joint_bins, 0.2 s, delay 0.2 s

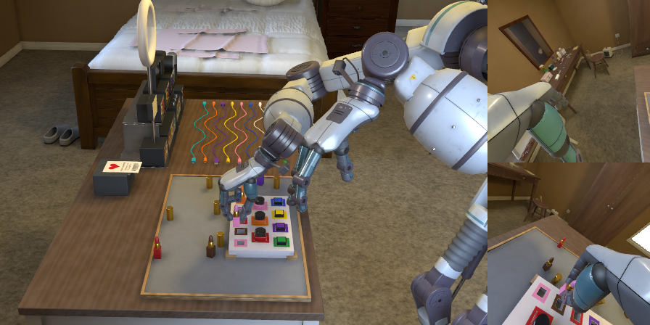R joints 78 46 -71 109 29 -84 80, 738 -197 97, 1 -1 -100, 94 -35 1, 3, tips 21 41 153, 24 75 155, 9 55 80. L joints 97 48 -52 109 51 -105 63, 749 258 432, 0 0 -100, -94 -34 0, 119, tips 22 14 152, 30 -130 154, 6 -130 154. Torso joints 486. Camera 1245 1067 962, -34 -82 -46, -93 38 2

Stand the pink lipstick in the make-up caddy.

125 122 127 124 124 125 134 0 128 128 128 128 128 128 128 128 128 128 128 128 128 128 128 128 255 128 128 128 128 128 128 128 128 128 128
